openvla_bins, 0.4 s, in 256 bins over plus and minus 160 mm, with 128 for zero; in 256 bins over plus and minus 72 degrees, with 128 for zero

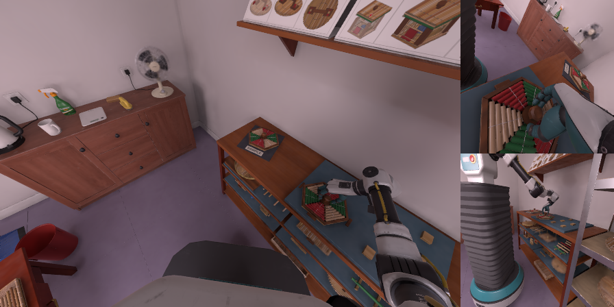R 463 214 729, 2 65 76, -86 -37 35, 40, tips 15 19 125, 24 74 125, 6 74 125, -10 40 66, -21 39 59. Base. Camera 1559, 0 -66 -76

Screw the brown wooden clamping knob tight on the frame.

127 127 129 128 91 85 107 128 128 128 128 128 128 128 128 128 128 128 128 128 128 128 128 128 128
